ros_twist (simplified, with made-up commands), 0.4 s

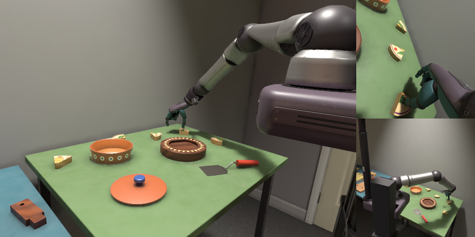R 645 -383 50, 11 -17 -98, 88 47 2, 43, tips 15 7 125, 15 86 126, 6 43 74, -10 40 66, -22 39 59. Base. Camera 64 567 354, 50 -83 -24, -85 -53 7

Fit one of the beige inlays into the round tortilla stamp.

twist: {linear: {x: -0.080, y: -0.037, z: -0.006}, angular: {x: -0.01, y: -0.02, z: 0.00}}
gripper: {position: 0.043}
thumb: {thumb_x: 0.000, thumb_y: 0.000, thumb_z: 0.000}
index: {index_x: 0.000, index_y: 0.000, index_z: 0.000}
middle: {middle_x: 0.000, middle_y: 0.000, middle_z: 0.000}
ring: {ring_x: 0.000, ring_y: 0.000, ring_z: 0.000}
little: {little_x: 0.000, little_y: 0.000, little_z: 0.000}
cmd_vel: {linear: {x: 0.000, y: 0.000}, angular: {z: 0.000}}
